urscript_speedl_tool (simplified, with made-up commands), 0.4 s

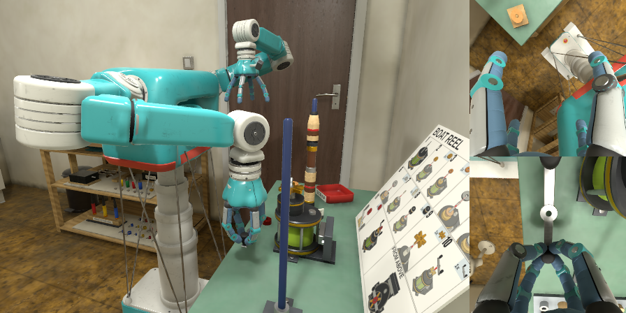R 15 302 489, -1 100 0, 45 0 -89, 12, tips 0 -11 123, 12 0 123, 0 14 123, -13 0 123. L 39 65 966, 0 100 0, -33 0 -94, 126, tips 0 73 123, 73 0 123, 0 -73 123, -73 0 123. Base. Camera 372, 0 27 96, 100 2 0

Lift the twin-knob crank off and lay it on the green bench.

right: speedl(in_tool([0.001, 0.013, 0.096, 0.00, 0.00, -0.01]), a=5)
right: rq_move(254)
right: set_thumb([0.000, -0.013, 0.008])
right: set_index([0.017, -0.001, 0.013])
right: set_middle([0.001, 0.021, 0.016])
right: set_ring([-0.019, -0.001, 0.016])
left: speedl(in_tool([0.000, 0.000, 0.000, 0.00, 0.00, 0.00]), a=5)
left: rq_move(0)
left: set_thumb([0.000, 0.000, 0.000])
left: set_index([0.000, 0.000, 0.000])
left: set_middle([0.000, 0.000, 0.000])
left: set_ring([0.000, 0.000, 0.000])
set_base([0.000, 0.000, 0.000])
